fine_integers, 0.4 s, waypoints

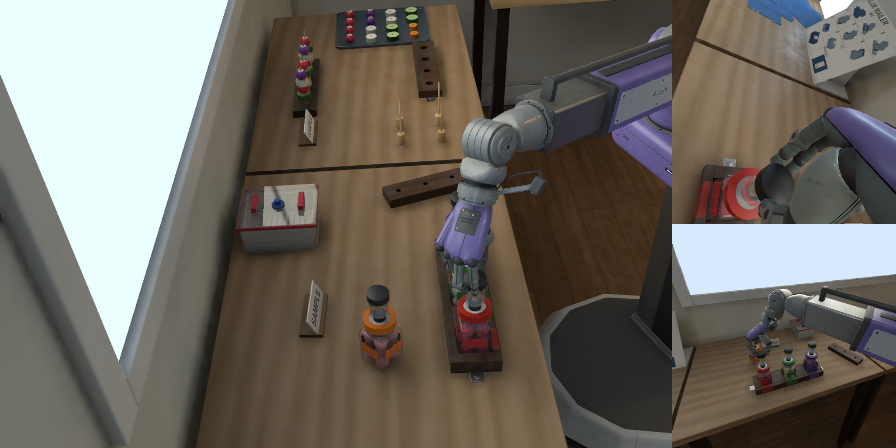R 674 256 184, -10 -7 -99, 76 64 -12, 31, tips 15 22 121, 24 67 123, 6 67 123, -8 29 65, -16 31 56. Base. Camera 1130 1054 1071, -21 -74 -64, -93 34 -9
67352,25611,18411,-13039,-27894,1561,3074,1523,2157,12143,2431,6729,12313,587,6733,12309,-779,2881,6457,-1647,3136,5635,0,0,0

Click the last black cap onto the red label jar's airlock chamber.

67161,25464,17968,-13295,-28432,4,1609,1698,4083,11562,2259,5682,12096,578,5802,11991,-805,2907,6297,-1588,3147,5740,0,-2,0
